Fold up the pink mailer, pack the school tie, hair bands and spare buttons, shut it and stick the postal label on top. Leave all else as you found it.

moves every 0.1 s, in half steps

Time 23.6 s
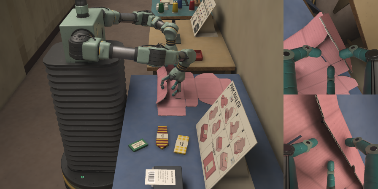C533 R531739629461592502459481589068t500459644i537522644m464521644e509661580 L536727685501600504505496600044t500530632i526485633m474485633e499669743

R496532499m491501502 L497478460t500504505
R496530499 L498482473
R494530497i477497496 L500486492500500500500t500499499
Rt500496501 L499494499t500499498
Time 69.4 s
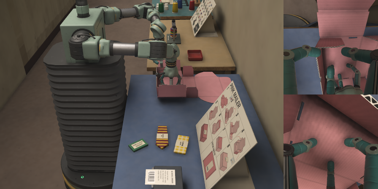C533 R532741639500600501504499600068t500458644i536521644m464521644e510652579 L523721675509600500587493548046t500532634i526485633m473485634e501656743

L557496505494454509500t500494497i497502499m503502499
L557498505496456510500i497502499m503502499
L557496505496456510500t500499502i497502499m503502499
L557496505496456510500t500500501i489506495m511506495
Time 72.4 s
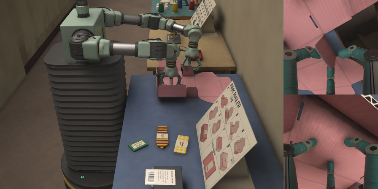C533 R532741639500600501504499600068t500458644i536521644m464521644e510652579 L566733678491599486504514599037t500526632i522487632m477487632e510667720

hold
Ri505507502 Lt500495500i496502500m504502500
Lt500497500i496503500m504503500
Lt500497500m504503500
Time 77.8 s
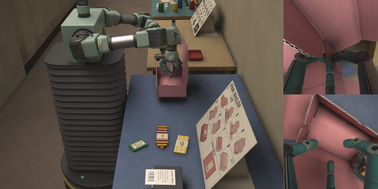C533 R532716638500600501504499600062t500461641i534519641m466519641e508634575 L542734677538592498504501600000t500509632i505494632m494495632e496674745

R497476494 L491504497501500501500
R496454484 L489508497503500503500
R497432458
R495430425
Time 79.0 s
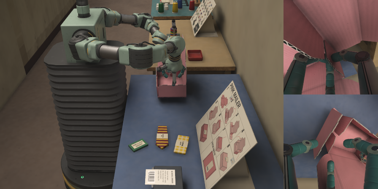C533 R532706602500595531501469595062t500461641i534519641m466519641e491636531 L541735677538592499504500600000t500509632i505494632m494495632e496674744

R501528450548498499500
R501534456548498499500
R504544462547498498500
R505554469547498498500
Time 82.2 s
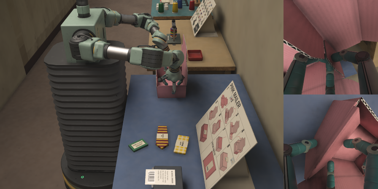C533 R534731624500594533500467594063t500459642i534520641m466519641e502647548 L541735677538593499504500600000t500509632i505494632m494495632e496674744

R499498499t500504499i500498500
Rt500504499
hold
Rt500504499
R497496500
hold
Rt500505499
hold
Rt500505498
Ri500497499
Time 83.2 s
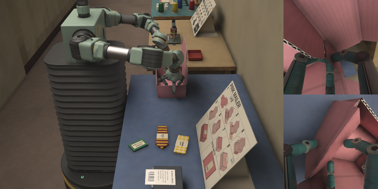C533 R534731624500595533500467595063t500460641i534520641m466519641e502647548 L541735677538593499504500600000t500509632i505494632m494495632e496674744

hold
R499498501494500500500t500501500i493495491m507496491
R499502504482500499500i489494492m510494492
R500504506470500499500t500500501i490494494m510495494
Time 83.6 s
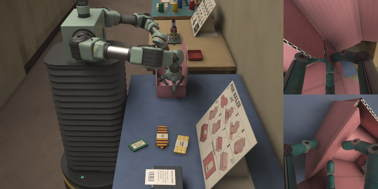C533 R534731624500595530500470595054t500460641i528517635m472516635e503646550 L541735677538593499504500600000t500509632i505494632m494495632e496674744

R501506507463500500500t500501500i491494498m509495498
R501506507460500500500i490494499m511494499
R503506506462500499500i489493499m511493499
R500506503467500499500m507496499
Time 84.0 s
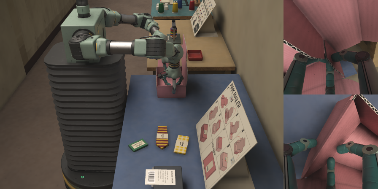C533 R535733625500600509500491600038t500459642i517511633m484510633e507641564 L541735677538593499504500600000t500509632i505494632m494495632e496674744

R500506494t500514494i494496495m506496495
R498508490t500523489i489493489m511493489
R498508487t500527486i485490484m515491484
R498508490t500521489i489493489m512492489
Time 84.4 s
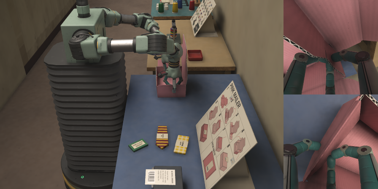C533 R535734623500600500500500600015t500470637i507505625m493505625e508640568 L541735677538593499504500600000t500509632i505494632m494495632e496674744

R497506492t500520487i485490492m515490491
R498506490t500521485
R497506489t500521485i484490491m516489490
R498508487t500521486i483491488m518490487
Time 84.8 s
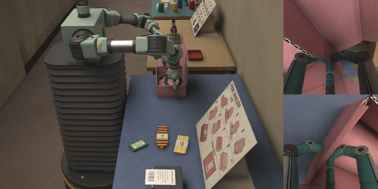C533 R535735622500600500500500600009t500475633i506502627m494502628e508641567 L541735678538592499503500600000t500509632i505494632m494495632e496674744

R498508487t500519488i482491488m518491487
R498510487t500516490i483492488m518492487
R498512487t500513493i485493490m516493489
R498514487t500510494i487494491m514494490
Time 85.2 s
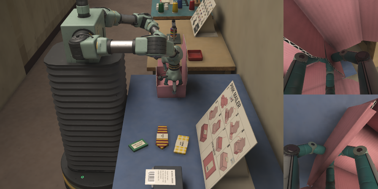C533 R535736620500600501500499600005t500480631i506502630m495502630e508641566 L541735678538592499503500600000t500509632i505494632m494495632e496674744

R498516484t500507496i489495493m511495492
R498516484t500505498i491496494m509495494
R498514484t500504499i492496495m508496494
Rt500503500i493496495
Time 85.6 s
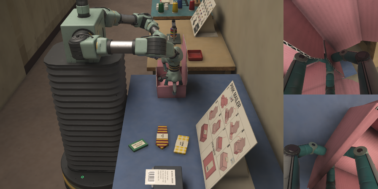C533 R535737619501600501500499600005t500482630i506504631m495503631e507642565 L541735678538593499504500600000t500509632i505494632m494495632e496674744

Rt500504500i491495495m509494494
hold
Ri492495495
Rm509494495
Rt500503500i493495496m508495495
Rt500502500i494495496m507495496 Lt500488491i486511486m515510486
Rt500501500i494496496 Lt500496497i495504496m506504496
Ri495496497m506496497 L497502497t500501500i501500500m499500500
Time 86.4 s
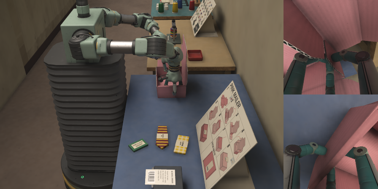C533 R535738619501600501500499600005t500482631i506504632m495504632e507642565 L541735677538593499504500600000t500510632i505495632m494495632e496674744

Rt500500501m505496497 Lt500502500i502499500m498499500
Lt500504500i503498500m498498500
Ri496497498 Lt500504500i503498500m497498500
Rm504497497 L496490499t500512501i511494500m489494500
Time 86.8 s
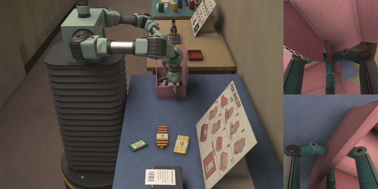C533 R535738618500600500500500600005t500481632i506504632m494503633e507642565 L541735677537593499504499600007t500513632i508493632m492493633e496674744

Ri497498498m504498498 L491454497500502500500t500519501i518491500m482491500
Rt500501500 L486416492501506501500t500519506i523489509m477488509
Rt500500501m503498498 L474404480506520503500t500524513i525487514m476487514
Ri498499499 L461424468509532506500t500517512i518491512m482491511
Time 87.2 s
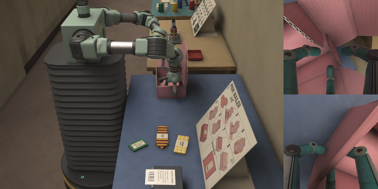C533 R535738618500600500500500600006t500481632i506504632m494503633e507642565 L539725676537593498507499600058t500537639i532481641m468481641e498668745

L453452460510542507500i511495506m490495505
L453472457511546508500t500503502i504498502
Rt500500499 L454482455511546508500
L456488457511546508500t500502500
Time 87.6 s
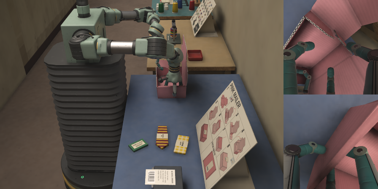C533 R535738618500600500500500600007t500480633i506504632m494503633e507642565 L532719670532595496532494594080t500547646i542476647m458476646e501662741

Ri498499499m502499498 L454490455511546508500
Rt500501500m503498498 L454490458511546508500
Rt500502500i497498498m504498498 L454490455511548508500
Rt500502499i496498497m505497497 L456490457510546507500e522476463
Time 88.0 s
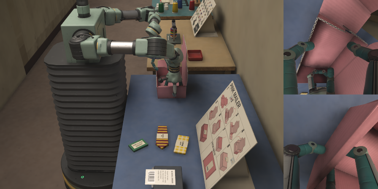C533 R535739618500600500500500600007t500480632i506504632m494503633e507642565 L524718663526596494556490582081t500549646i542475647m458476646e505659736

Rt500503499 L454490455510548507500
Ri496498498 L454490455510546507500
L453490457511546508500
Rt500502500m504498498 L454490458511546508500
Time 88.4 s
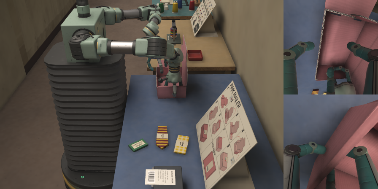C533 R535739618500600500500500600006t500481632i506503632m494503633e507642565 L517717655521598493577488563081t500549646i542475647m458476646e509655729

L456490457511546508500
Rt500501500i497498499 L456490457511546508500
Rm503498498 L454490455510546507500
Ri498499499 L454490455510546507500
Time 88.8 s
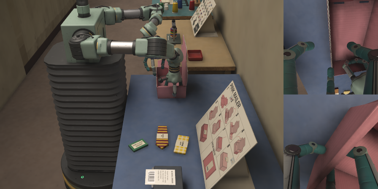C533 R535739618500600500500500600006t500481633i506503633m494503633e507642565 L509715648515599495591488539081t500549646i542475647m458476646e512652719

L456492451510548507500
Rm503499499 L458494445511546508500
L467498428511544508500
L476504410510540507500
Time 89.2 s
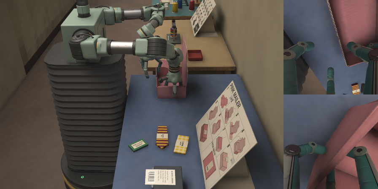C533 R535739618500600500500500600006t500480633i506504633m494503634e507642565 L502715639509600499599491513081t500549646i542475647m458476646e515649707

Ri498499499 L496512390507528504500
Rm502499498 L511520385
L515516414
hold
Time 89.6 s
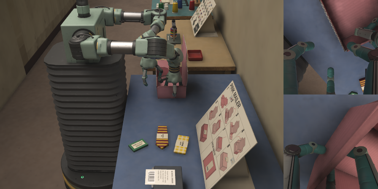C533 R535739618500600500500500600007t500481633i506504633m494504633e507642565 L503718622507600501600493500081t500549646i542475647m458476646e516650688

L501500487
hold
L499498501
hold
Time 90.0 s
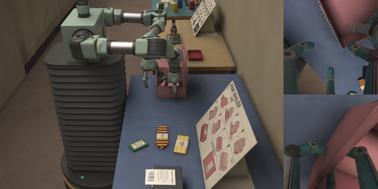C533 R535739618500600500500500600007t500480633i506504633m494504633e507642564 L503718620507600501600493500081t500549646i542475647m458476646e516650686

Rt500501500 L500506497500502500500
L501518490500506500500
L500528486500508500500
L498530490
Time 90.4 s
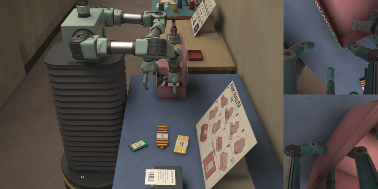C533 R535739618500600500500500600007t500480633i506504633m494504633e507642564 L503721618507600501600493497081t500549646i542475647m458476646e516652685

L496526499
L494524503
L493528504
L493534504
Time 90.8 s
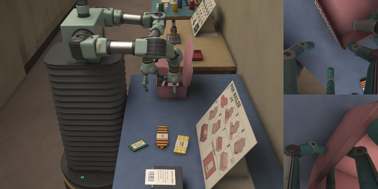C533 R535739618500600500500500600007t500480633i506503633m493503633e507643564 L503723618510599500599490497082t500550645i542475647m458476646e515654684

L494536506
Lt500498502
hold
Rt500501499m503499499 L496528504
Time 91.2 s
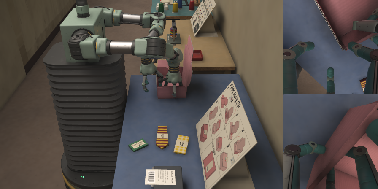C533 R535739618500600500500500600007t500480633i506503633m493503633e507643565 L503724618513599499599487497082t500550645i542475647m458476646e515654684

Lt500497503
hold
Lt500497503
hold
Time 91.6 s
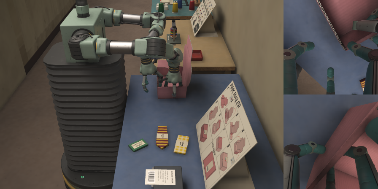C533 R535739618500600500500500600007t500480633i507503633m494503634e507643565 L503724618514599499599486497082t500550647i542475647m458476646e515654684

Rt500501500i498500499m502499499 L496520507t500495501i496502500m504502500
R500496500t500497504i505504504m495503503 L497486514t500489495i496503500m504503500
Rt500487509i519511509m481512508 L496448530t500489494i496503499m504503499
Rt500480510i528516510m472517510 L498434565t500493498i496503496m505503495
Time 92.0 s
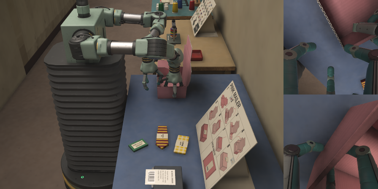C533 R535739618500600501500499600029t500472640i517510640m484509639e507643565 L503721620510600500600491497069t500540642i538478646m462479645e516653686

Ri524514507m475515507 L498438602t500498498i496502495
L497466632t500497498i497501500m503501500
Rt500497501 L499482641500498503500t500492497i494503501m506503501
Rm498501500 L506492643499492504500t500500499i499501498m501500499
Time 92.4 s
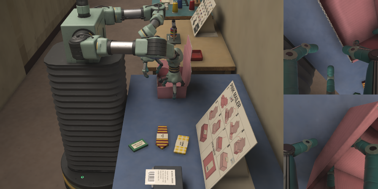C533 R535738618500600500500500600067t500459644i536521644m464521644e507642564 L503714641508600500600492497057t500535640i533481644m468481643e515647705

R499494501t500499500 L510494638499482504500
R497474500t500499500 L517496626496470504500t500504501i502499497
R497448500 L520496609494460506500
R497428500 L524496590494454506500
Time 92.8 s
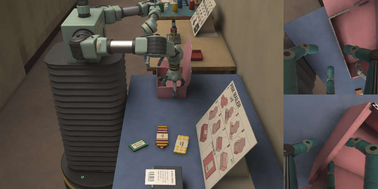C533 R535734618500600500500500600068t500458644i536521644m464521644e507640564 L507714662505600498599496515062t500539641i534481641m467480641e509648730

R497422503 L525496578494452509500
R493426513 L525496569494452509500
R490432527 L525498566494452509500
R486448545500502500500 L526498565494452506500
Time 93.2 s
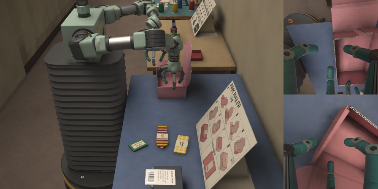C533 R534722621500600500500500600068t500458644i536521644m464521644e506632564 L511714674501600495591501542062t500539641i534481641m467480641e501650744

R484464560500504500500e506480548 L523498565494452506500
R481478568e509490559 L523498565493452507500
R481492571503504500500 L523498565493452507500
R487528571 L526498565493452507500
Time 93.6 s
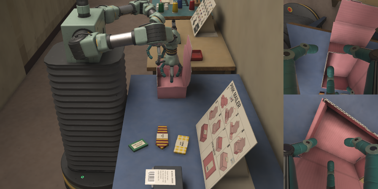C533 R532719632500600501502499600068t500458644i536521644m464521644e507629572 L515714685499600491576507565062t500539641i534481641m467480641e493652755

R491572567 L525498563494452506500
R496608552500500500500 L526496562494452506500
R498620534 L525496563493452507500
R499596516 L525496563493452507500
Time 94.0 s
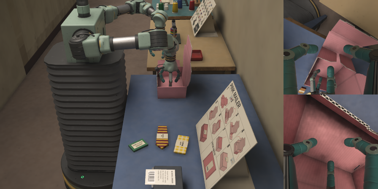C533 R531736641500600501503499600068t500458644i536521644m464521644e510640582 L520714696498599486554513583062t500539641i534481641m467480641e485653762

R497566506 L523496565493452507500
R497540500 L522496563494452509500
R496530499 L523498565494452509500
R497522497 L528502566493452507500
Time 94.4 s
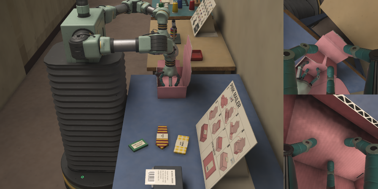C533 R532741642501600501503499600068t500457644i536520644m464521644e510647584 L524714707497598482529518594062t500539641i534481641m467480641e478654768

R497522497 L538508570494454506500
L552524576494460506500
Rm500501501 L565542577496468504500
Rt500501501 L563570564497478503500
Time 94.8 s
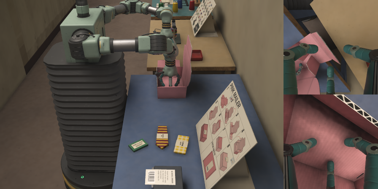C533 R532742642500600500503500600068t500457644i537520643m464520644e510647585 L533718719499597478506522597062t500539641i534481641m467480641e474655770

Ri500501502 L553588546e520532483
L533574524
Ri500502502m499501502
Rt500502501
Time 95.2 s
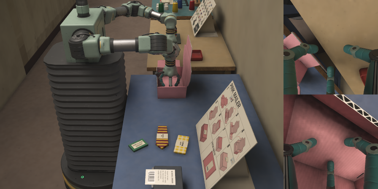C533 R532741642500600500503500600068t500457644i537520644m464520644e510647584 L538729724499597477503523597062t500539641i534481641m467480641e477660768

hold
Rm499502502
L500498500
Ri500502502
Rt500502501
Ri500503502
Rm498502501 L501496499
hold
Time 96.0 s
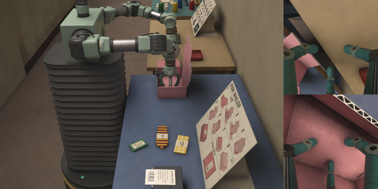C533 R532741642500600501503499600068t500458645i536521644m464521645e510647584 L538729724499597478503522597062t500539641i534481641m467480641e477660768

hold
hold
L501520501
L504540501
